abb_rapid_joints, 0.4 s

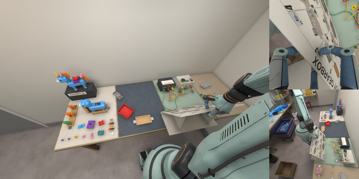R joints 57 8 127 7 43 -3, 193 -304 228, 0 1 -100, 50 -87 -1, 34, tips 0 -25 132, 22 13 133, -21 12 132. Torso joints 305. Base. Camera 45 196 748, 61 -11 -78, -18 -98 0
MoveAbsJ [57.4,8.1,126.7,7.1,43.0,-2.6], vmax, fine, tool0;
g_MoveTo 34.3;
Set_thumb [0.0,-25.2,132.3];
Set_index [22.1,12.9,132.7];
Set_middle [-21.4,12.4,132.3];
Set_torso [305.1];
Set_base [0.0,0.0,0.0];

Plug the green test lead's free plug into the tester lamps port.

MoveAbsJ [57.1,8.6,126.7,7.3,42.4,-2.5], vmax, fine, tool0;
g_MoveTo 29.7;
Set_thumb [0.0,-18.6,132.8];
Set_index [18.9,11.3,132.9];
Set_middle [-18.5,10.9,133.2];
Set_base [-0.1,0.0,0.0];
